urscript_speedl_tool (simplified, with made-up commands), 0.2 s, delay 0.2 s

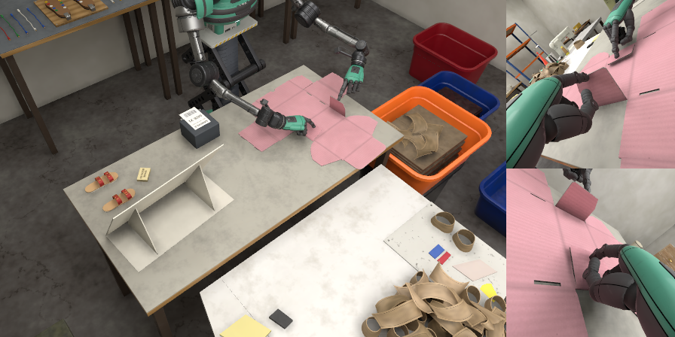R 208 1343 1340, 33 94 8, 91 -34 23, 0, tips 33 78 95, 27 108 122, 5 40 64, -10 37 59, -22 38 54. L 411 1303 1531, -13 92 -37, 31 39 86, 0, tips 33 -78 95, 33 -125 114, 5 -40 64, -10 -38 58, -22 -38 54. Base. Camera 1341, 1 76 65, 100 -1 0

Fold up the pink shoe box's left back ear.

right: speedl(in_tool([0.000, 0.000, 0.000, 0.00, 0.00, 0.00]), a=5)
right: rq_move(255)
right: set_thumb([0.000, 0.000, 0.000])
right: set_index([0.000, 0.007, -0.001])
right: set_middle([0.000, 0.000, 0.000])
right: set_ring([0.000, 0.000, 0.000])
right: set_little([0.000, 0.000, 0.000])
left: speedl(in_tool([0.046, -0.040, 0.119, -0.14, 0.01, 0.00]), a=5)
left: rq_move(255)
left: set_thumb([0.000, 0.000, 0.000])
left: set_index([-0.004, 0.016, 0.008])
left: set_middle([0.000, 0.000, 0.000])
left: set_ring([0.000, 0.000, 0.000])
left: set_little([0.000, 0.000, 0.000])
set_base([0.001, 0.000, 0.00])
